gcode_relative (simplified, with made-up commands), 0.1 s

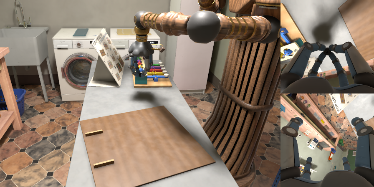R 774 -204 614, 57 3 -82, -1 100 3, 195, tips 0 -110 179, 109 0 179, 0 109 179, -109 0 179. L 607 6 155, 0 1 -100, -28 96 1, 22, tips 0 21 177, 21 0 176, 0 -21 176, -21 0 176. Base. Camera 897 1077 611, -23 -85 -46, -97 25 3

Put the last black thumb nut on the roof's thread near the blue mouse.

T2 G91 G1 X-7.9 Y-26.6 Z1.8 A-0.1 B0.5 C3.5 S7.4
